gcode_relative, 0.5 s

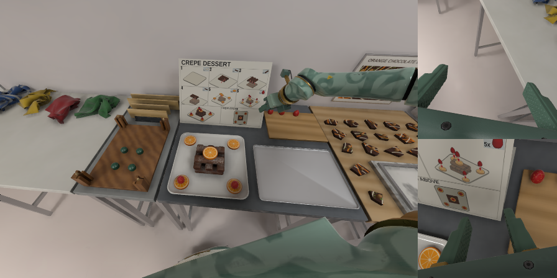R 564 -399 138, 54 4 -84, 6 -100 -1, 45. L 240 641 372, 58 50 -65, 65 -76 -1, 102. Base. Head -15 50. Camera 126 -20 552, 62 -17 -77, -26 -97 0

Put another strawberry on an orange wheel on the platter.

T1 G91 G1 X41.8 Y-99.4 Z-29.9 A-0.1 B-0.1 C5.2 S44.5
